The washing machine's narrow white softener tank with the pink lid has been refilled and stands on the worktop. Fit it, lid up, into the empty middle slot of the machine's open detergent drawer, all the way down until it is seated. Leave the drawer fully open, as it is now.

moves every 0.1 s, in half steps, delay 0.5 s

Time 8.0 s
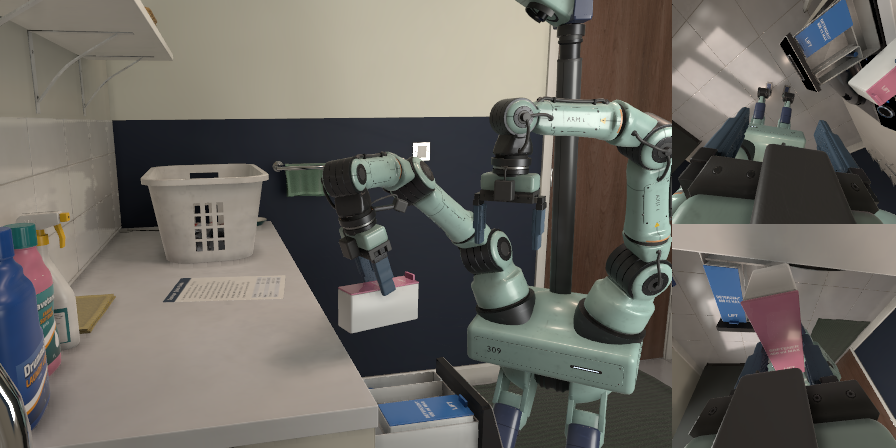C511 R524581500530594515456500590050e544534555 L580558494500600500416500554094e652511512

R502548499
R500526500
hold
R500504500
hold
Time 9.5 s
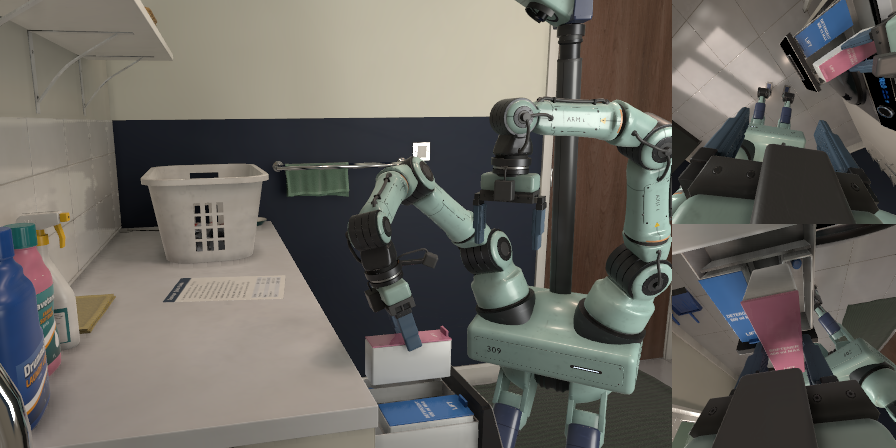C511 R535604491533594507479500598050e544534555 L580558494500600500416500554094e652511512

R500570500
R501566502e482528492
R498560501
R500550500
R500536500
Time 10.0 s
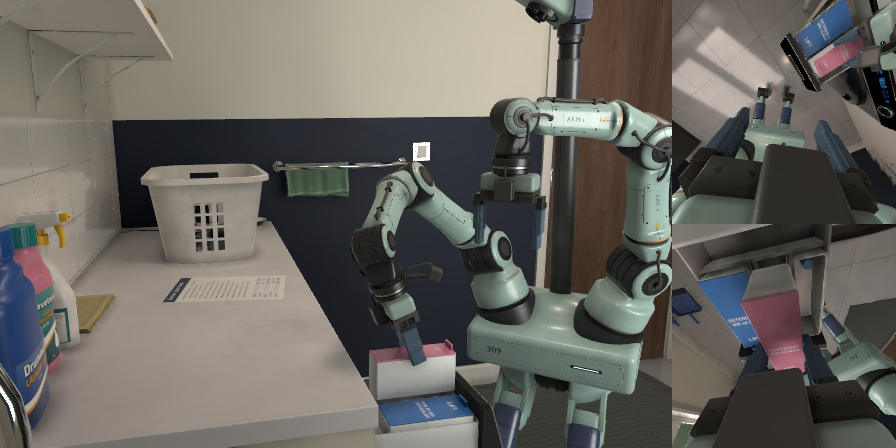C511 R537611488533594507479500598050e543537552 L580558494500600500416500554094e652511512

R500522500
hold
hold
R500500500
hold
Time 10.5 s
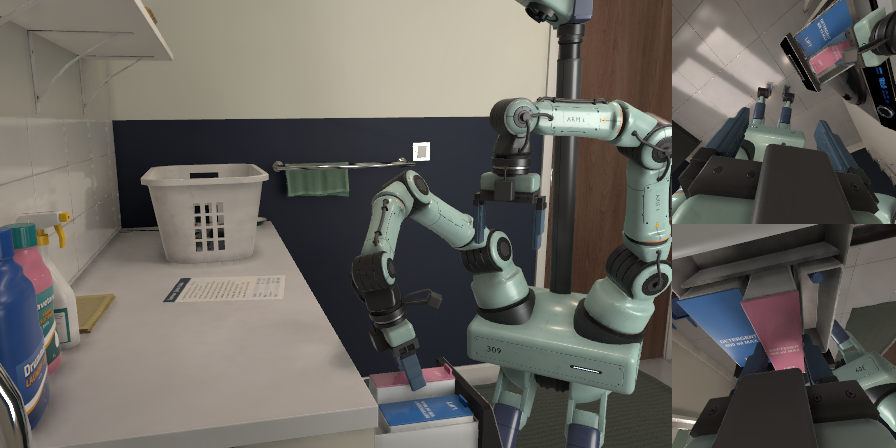C511 R537623488533594507478500598050e540542551 L580558494500600500416500554094e652511512

hold
R500500500500500500540
R500500500500500500540
R500498500500500500540
R500500500500500500512
